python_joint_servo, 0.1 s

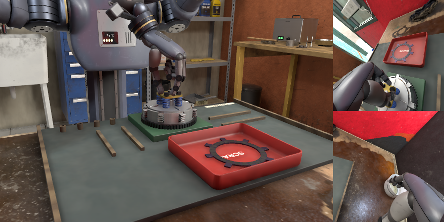R joints 111 70 -72 117 -102 106 -117, 461 -346 297, 0 0 -100, 92 -39 0, 96, tips 15 -12 123, 21 106 124, 4 106 125, -13 107 122, -28 104 102. L joints 121 5 -116 107 92 -90 143, 468 27 110, 0 -1 -100, -66 -75 0, 6, tips 15 -32 125, 16 -62 126, 6 -44 74, -10 -41 66, -21 -39 60. Torso joints 519. Camera 1060 -232 268, -87 38 -31, 40 92 2
right.servo_j([1.935, 1.213, -1.251, 2.036, -1.775, 1.856, -2.047])
right.gripper.move(0.096)
right.move_thumb(0.015, -0.012, 0.123)
right.move_index(0.021, 0.106, 0.124)
right.move_middle(0.004, 0.106, 0.125)
right.move_ring(-0.013, 0.107, 0.122)
right.move_little(-0.028, 0.104, 0.102)
left.servo_j([2.113, 0.091, -2.024, 1.864, 1.602, -1.578, 2.489])
left.gripper.move(0.006)
left.move_thumb(0.015, -0.032, 0.125)
left.move_index(0.016, -0.062, 0.126)
left.move_middle(0.006, -0.044, 0.074)
left.move_ring(-0.010, -0.041, 0.066)
left.move_little(-0.021, -0.039, 0.060)
torso.move(0.519)

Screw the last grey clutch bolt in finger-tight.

right.servo_j([1.934, 1.213, -1.252, 2.037, -1.776, 1.855, -2.045])
left.servo_j([2.058, 0.003, -2.034, 1.650, 1.831, -1.727, 2.778])
left.gripper.move(0.002)
left.move_thumb(0.015, -0.033, 0.124)
left.move_index(0.016, -0.056, 0.126)
left.move_middle(0.006, -0.044, 0.073)
left.move_ring(-0.010, -0.041, 0.065)
